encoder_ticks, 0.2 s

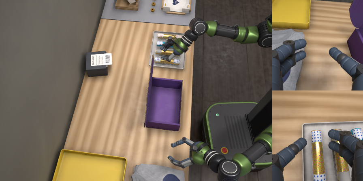R joints 5 -5 108 34 -66 73, 581 -232 93, 64 -21 -74, -17 -98 14, 38, tips 0 -28 145, 12 27 147, -12 27 147. L joints 33 2 98 68 -94 29, 585 321 141, 84 -20 -50, -23 -97 0, 40, tips 0 29 146, 12 -28 147, -12 -28 147. Torso joints 665. Base. Camera 717 606 1186, 1 -49 -87, -100 2 -3
2109,1989,3275,2439,1291,2874,38,0,-28,145,12,27,147,-12,27,147,2421,2069,3161,2819,982,2377,40,0,29,146,12,-28,147,-12,-28,147,665,0,0,2048

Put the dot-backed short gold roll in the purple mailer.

2110,1988,3269,2441,1297,2869,38,0,-28,146,12,27,147,-12,27,147,2421,2069,3159,2820,982,2375,40,0,30,146,12,-28,147,-12,-28,147,665,0,0,2048
